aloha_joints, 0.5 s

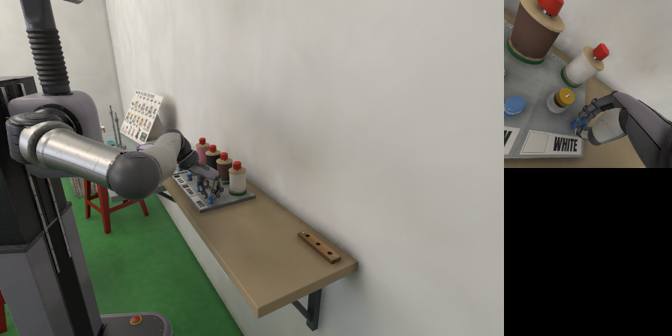R joints 82 36 86 128 -138 -92 97, 424 -4 38, 0 -1 -100, 100 -8 0, 12, tips 13 26 104, 20 50 106, 6 52 105, -9 36 47. Torso joints 761. Base. Camera 491 -835 462, 7 92 -38, 100 -7 -1
[1.425, 0.622, 1.493, 2.230, -2.407, -1.612, 1.696, 0.15, 0.013, 0.026, 0.104, 0.020, 0.050, 0.106, 0.006, 0.052, 0.105, -0.009, 0.036, 0.047, 0.761, 0.000, 0.000, 0.000]

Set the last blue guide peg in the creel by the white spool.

[1.486, 0.655, 1.545, 2.261, -2.317, -1.619, 1.645, 0.50, 0.012, 0.009, 0.104, 0.020, 0.070, 0.106, 0.006, 0.069, 0.105, -0.009, 0.035, 0.051, 0.761, 0.000, 0.000, 0.000]
